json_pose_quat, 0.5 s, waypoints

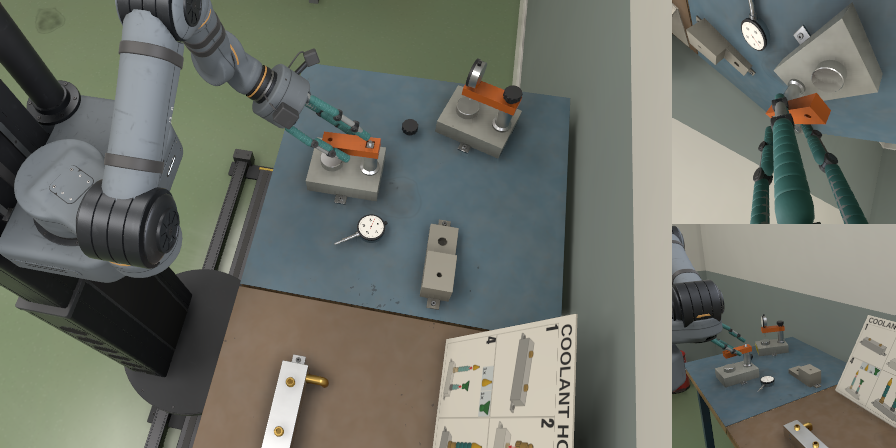R 429 289 132, 76 1 -65, -65 1 -76, 54. Base. Camera 561 -326 1074, -12 41 -90, 98 20 -4
{"arm": {"position": [0.429, 0.289, 0.132], "rotation": [0.298, -0.641, 0.645, -0.291], "gripper": 0.054}, "base": [0.000, 0.000, 0.000]}

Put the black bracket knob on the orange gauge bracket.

{"arm": {"position": [0.447, 0.316, 0.180], "rotation": [0.273, -0.774, 0.523, -0.231], "gripper": 0.058}}
